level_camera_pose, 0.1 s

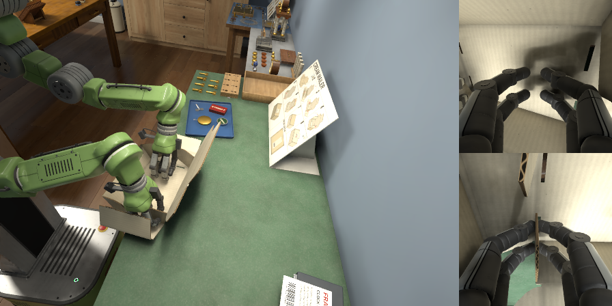R -143 642 367, 18 98 0, 15 -3 99, 0, tips 18 -5 147, 18 8 147, -18 7 147, -18 -7 146. L -145 654 537, -7 94 -34, 22 34 91, 13, tips 18 14 146, 18 -15 147, -18 -15 147, -18 15 147. Base. Camera 1495, 8 70 71, 99 -12 0
R464661342518598500515497599000t500500500i500500500m500500500r500500500 L464664384493594466522534591013t500500500i500500500m500500500r500500500 B500500500

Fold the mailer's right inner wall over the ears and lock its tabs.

R463662343532594494521499598000t500512494i500483492m500481491r500514493 L463666384492594466522535591027t499514504m500499500r500510503
